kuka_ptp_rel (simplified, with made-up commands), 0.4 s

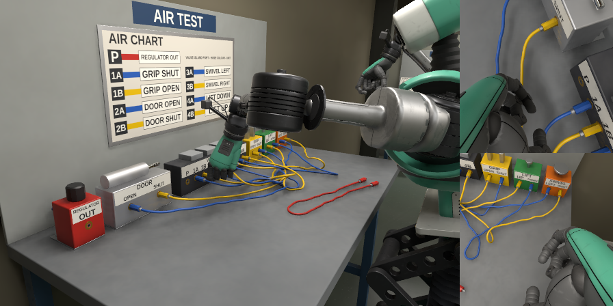R joints 141 109 -85 116 -74 108 -143, 309 -422 283, -19 40 -90, 93 -21 -29, 20, tips 16 22 106, 17 72 108, 6 43 74, -10 40 66, -22 40 59. L joints 114 44 -107 99 -100 75 -17, 596 153 84, 41 -51 -76, 3 -82 57, 12, tips 17 -27 107, 18 -66 107, 6 -43 74, -10 -40 66, -22 -39 59. Torso joints 197. Base. Camera 35 917 404, 54 -80 -27, -83 -56 0

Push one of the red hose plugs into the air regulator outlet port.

R: PTP_REL {A1 0.08, A2 -0.01, A3 0.14, A4 0.11, A5 0.08, A6 0.12, A7 0.14}
R: GRIP(20.6)
L: PTP_REL {A1 2.68, A2 -1.92, A3 -0.21, A4 7.20, A5 -1.71, A6 3.01, A7 -6.51}
L: GRIP(12.5)
